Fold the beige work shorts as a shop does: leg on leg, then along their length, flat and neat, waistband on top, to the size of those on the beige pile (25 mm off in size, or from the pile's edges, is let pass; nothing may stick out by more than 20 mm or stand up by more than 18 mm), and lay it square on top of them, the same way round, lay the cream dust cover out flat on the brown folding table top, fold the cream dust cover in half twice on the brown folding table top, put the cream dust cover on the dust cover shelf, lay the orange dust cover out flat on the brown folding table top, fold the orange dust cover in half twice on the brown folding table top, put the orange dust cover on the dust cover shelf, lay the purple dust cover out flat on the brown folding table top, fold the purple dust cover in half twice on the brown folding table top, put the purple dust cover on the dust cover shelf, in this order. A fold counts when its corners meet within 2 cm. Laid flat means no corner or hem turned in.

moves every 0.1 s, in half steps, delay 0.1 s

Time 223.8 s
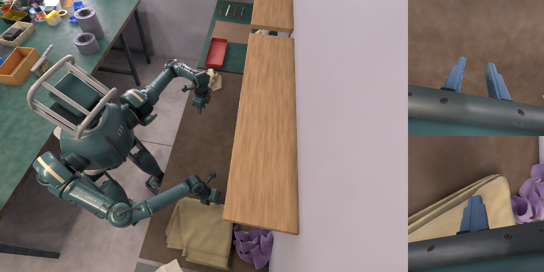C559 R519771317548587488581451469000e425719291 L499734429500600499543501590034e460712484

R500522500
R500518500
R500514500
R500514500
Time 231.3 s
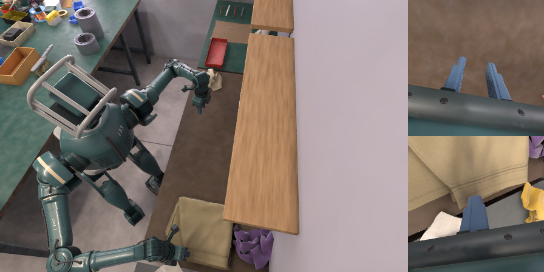C559 R485765262551586499585450484000e383718253 L499734429500600499543501590034e460712484

hold
hold
R500504500
R499506498
R497512499
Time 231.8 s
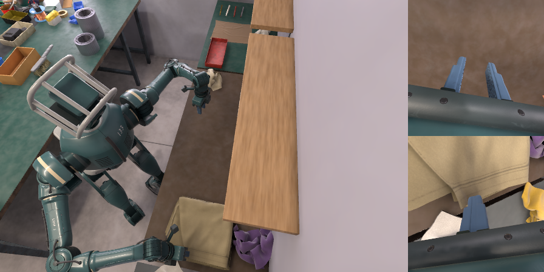C559 R485766262551586500585450484000e383719253 L499734429500600499543501590034e460712484

R497514499
R496516500
R495516499
R496514500499502498500
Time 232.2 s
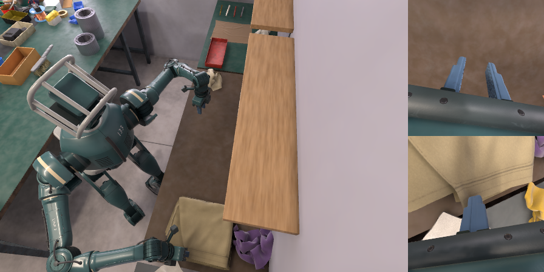C559 R484769262551586500585450484000e382720253 L499734429500600499543501590034e460712484

R496514500
R496514500
R496514500
R496514500
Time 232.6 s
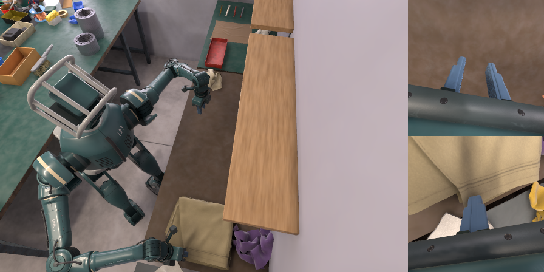C559 R483772262551586499585449484000e381722253 L499734429500600499543501590034e460712484

R496512500
R498508501
R498504501
hold
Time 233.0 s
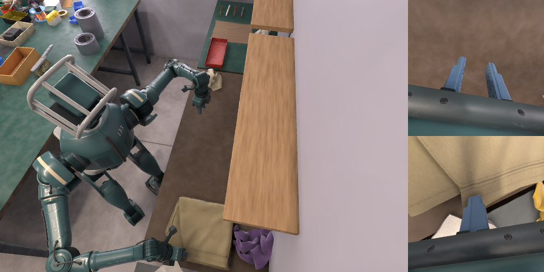C559 R483774262551586499585449484000e380722253 L499734429500600499543501590034e460712484

R500502500
hold
hold
hold
R500504500
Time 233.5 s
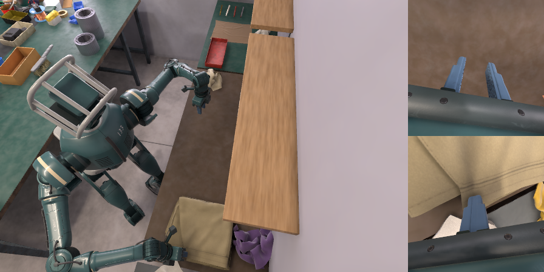C559 R483774262551586499585449484000e380723253 L499734429500600499543501590034e460712484

R500508500
R500512500
R500512500
R498512501
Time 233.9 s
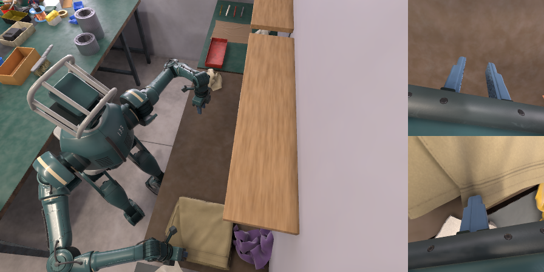C559 R483776262551586499585449484000e380723253 L499734429500600499543501590034e460712484

R498514501499498503500
R500500500501500502500
hold
R500502500500500500500
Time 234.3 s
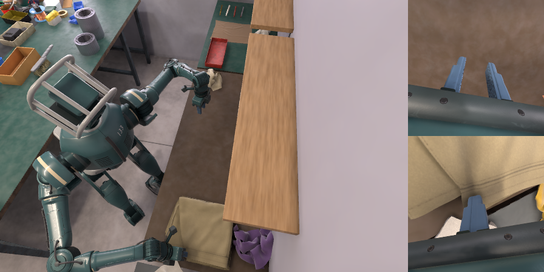C559 R483776262551586499585449484000e380723253 L499734429500600499543501590034e460712484

R500502500
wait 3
R500506500
R500510500
R500512500
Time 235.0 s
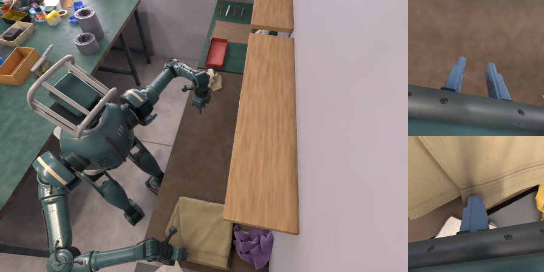C559 R483776262552586499584449484000e380724253 L499734429500600499543501590034e460712484

R499514498
hold
R500516500
hold
hold
R500518500
hold
hold
hold
hold
R500516500
hold
hold
hold
hold
hold
R500518500
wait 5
R500516500
hold
hold
hold
R500518500
hold
hold
R502506499
hold
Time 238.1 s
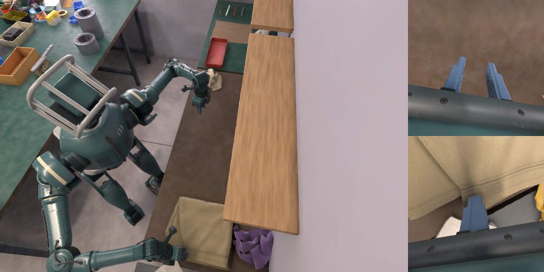C559 R483776262552586499584449484000e380724253 L499734429500600499543501590034e460712484

R502500499502500503500
R502492499
R503484498
R503478498
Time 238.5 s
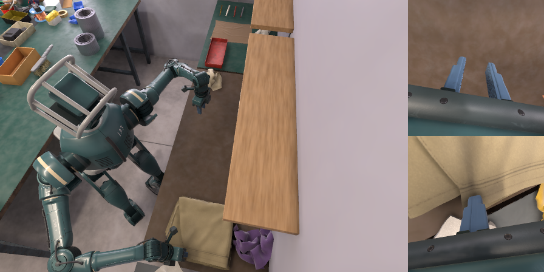C559 R483774262550587499585450484000e381723253 L499734429500600499543501590034e460712484

R504476500
R504478500
R504480500501498502500
R504484500
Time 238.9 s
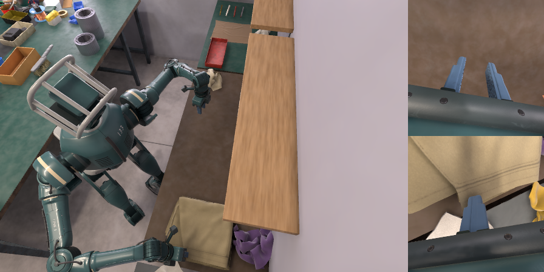C559 R484769262550587500586451484000e382721253 L499734429500600499543501590034e460712484

R503488501
R500492500
hold
R502498499
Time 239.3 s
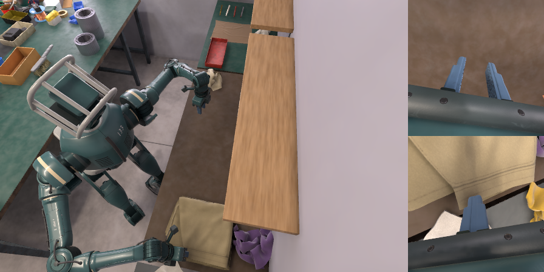C559 R484768262550587500586451484000e382720253 L499734429500600499543501590034e460712484

hold
hold
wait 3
R499502503
hold
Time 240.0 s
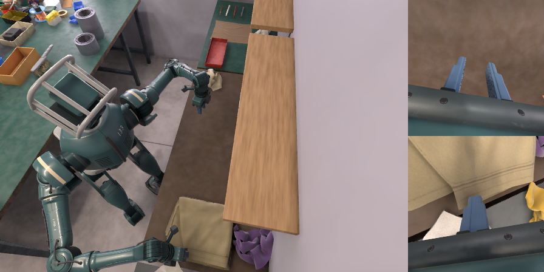C559 R484768262550587500586451484000e383720253 L499734429500600499543501590034e460712484

hold
hold
R497486502504504495540
R492470507511508491540
R486452512517512486540
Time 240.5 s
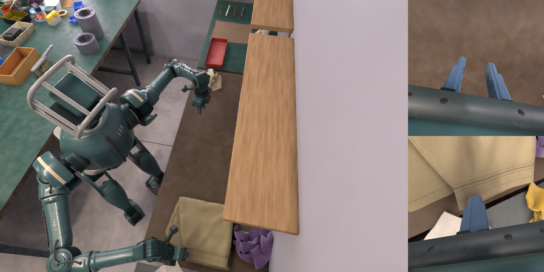C559 R484766262552586501584449481003e380720252 L499734429500600499543501590034e460712484

R479442516520516482540
R472436519523516480534
R468436521524514482500
R463438524516510488500
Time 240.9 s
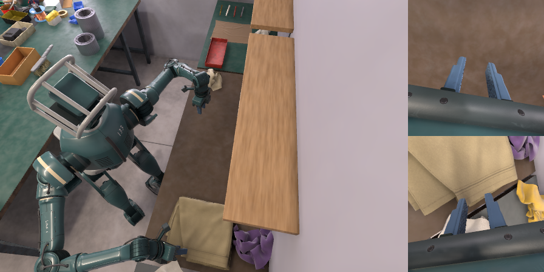C559 R479753266563577508574443464039e369719249 L499734429500600499543501590034e460712484

R459440526506504494500
R457442525e464474493
R454446524e466468494
R456454523
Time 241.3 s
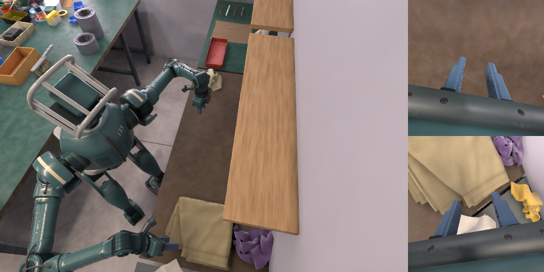C559 R470740271567574509570442459050e361713247 L499734429500600499543501590034e460712484

R459464521501500502500
R470472515
R478482510
R490490506
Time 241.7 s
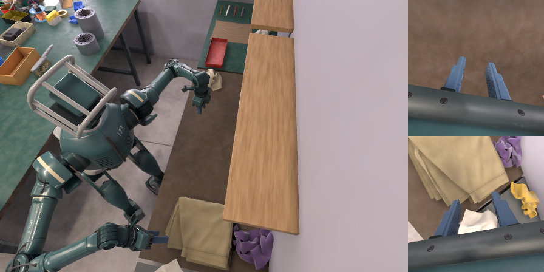C559 R461732275566574509570442458050e356711247 L499734429500600499543501590034e460712484

hold
hold
hold
hold
R499500503502498499500
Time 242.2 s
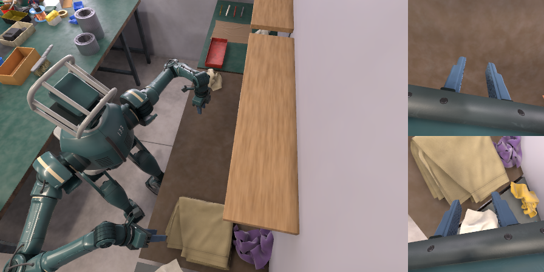C559 R461731275566574509571443458050e356710247 L499734429500600499543501590034e460712484

R499500510503496498500
R497500518505492497500
R496498525508488498500
R496496530510484497500e496498500
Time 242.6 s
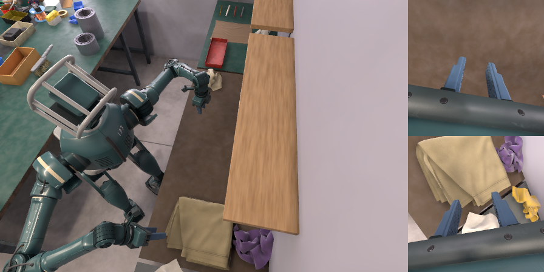C559 R460731279567573516572443460050e355711247 L499734429500600499543501590034e460712484

R495492535513482495500e491498501
R494488541514480492500e491498501
R492486546516480491500e491500501
R491480549519478489500e487502501
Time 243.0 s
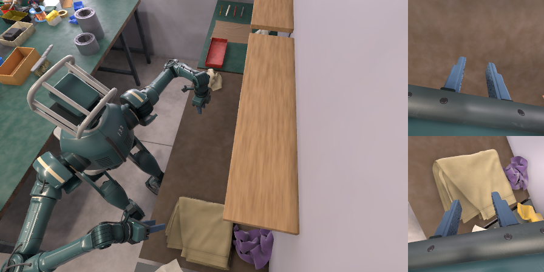C559 R458729288566567533575443465050e353711247 L499734429500600499543501590034e460713484

R491472549522478485500e482500501
R491468549525478483500e487502501
R490460547526480481500e485504502
R492450542528484477500e480502502
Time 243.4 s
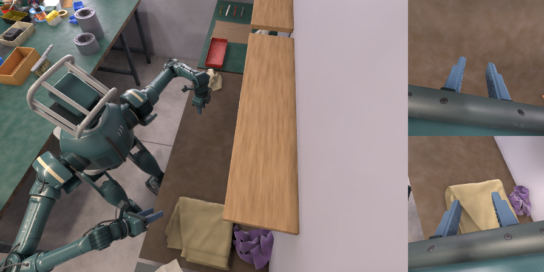C559 R456722298567551554573440466050e350711247 L499734429500600499543501590034e460712484

R492444537529486474500e478500501
R493442527529490474500e480504502
R497436515531496473500e483502503
R500434504532502472500e479504503
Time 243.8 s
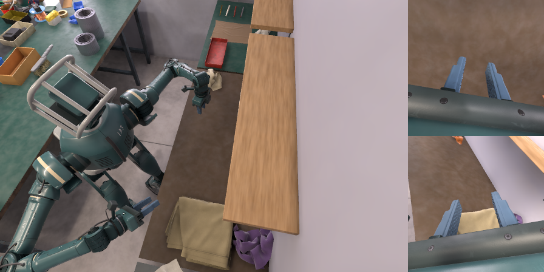C559 R455709304570524567563435457050e346711248 L499734429500600499543501590034e460712484

R502436492532510475500e481502504
R504440479531516478500e477500504
R509446467529520479500e477502504
R509456456528524484500e482502506
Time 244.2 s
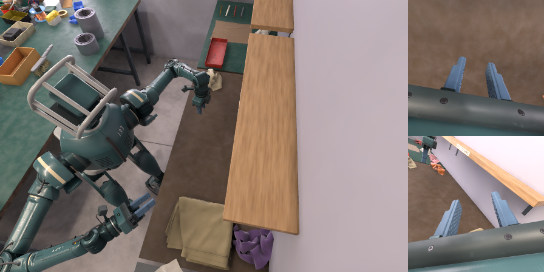C559 R456696300579496561546438437050e341711249 L499734429500600499543501590034e460712484

R510470446526530489500e475502505
R512482437523532496500e480498505
R512498433520534502500e482500506
R509514432517534509500e481502507
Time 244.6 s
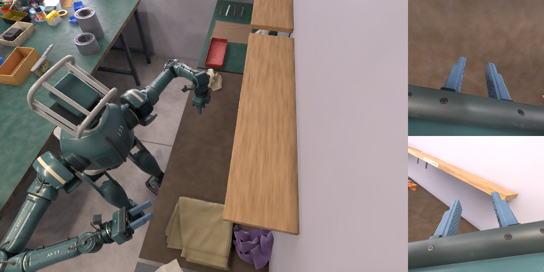C559 R459692287591484539527449418050e336711250 L499734429500600499543501590034e460712484

R506528434515534514500
R500542440514532520500e476494507
R495558447512528528500e482498508
R491566457509522532500e481500507
